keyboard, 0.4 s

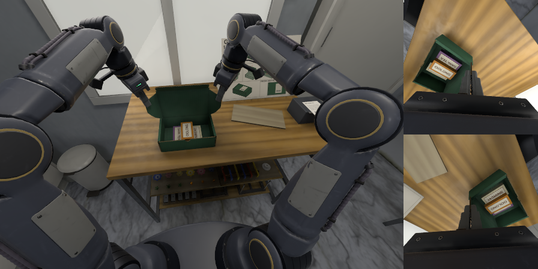R 68 320 479, -19 98 11, -45 2 -89, 2. L -199 320 444, 15 98 16, -67 -2 74, 2. Base. Camera 486, 0 74 67, 100 0 0

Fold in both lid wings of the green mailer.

R> a7 f2 s13 i2 e16 j1 x2 L> d11 f2 s11 i2 q16 x2
